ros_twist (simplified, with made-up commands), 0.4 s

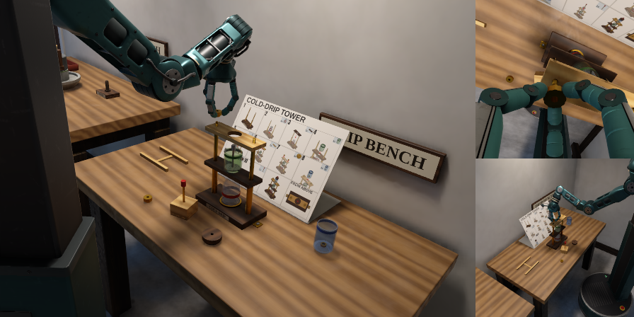R 516 -280 299, -1 0 -100, -80 -61 1, 21, tips 0 -19 151, 17 10 152, -16 10 152. Base. Camera -543 -306 687, 89 -4 -45, -1 -100 6

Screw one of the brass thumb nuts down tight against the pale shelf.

twist: {linear: {x: -0.001, y: -0.001, z: -0.009}, angular: {x: 0.00, y: -0.02, z: -0.01}}
gripper: {position: 0.007}
thumb: {thumb_x: 0.000, thumb_y: 0.000, thumb_z: 0.000}
index: {index_x: 0.000, index_y: 0.000, index_z: 0.000}
middle: {middle_x: 0.000, middle_y: 0.000, middle_z: 0.000}
cmd_vel: {linear: {x: 0.000, y: 0.000}, angular: {z: 0.000}}
